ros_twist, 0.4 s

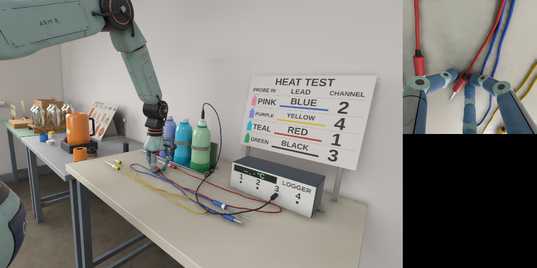R 493 227 16, 5 5 -100, -98 17 -4, 16, tips 0 -31 148, 7 4 147, -7 4 147. Base. Camera 97 -516 345, 63 75 -20, 77 -64 6

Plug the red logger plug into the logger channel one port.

twist: {linear: {x: 0.000, y: 0.000, z: 0.000}, angular: {x: 0.00, y: 0.00, z: 0.00}}
gripper: {position: 0.009}
thumb: {thumb_x: 0.000, thumb_y: 0.023, thumb_z: 0.001}
index: {index_x: 0.000, index_y: 0.000, index_z: 0.000}
middle: {middle_x: 0.000, middle_y: 0.000, middle_z: 0.000}
cmd_vel: {linear: {x: 0.000, y: 0.000}, angular: {z: 0.000}}
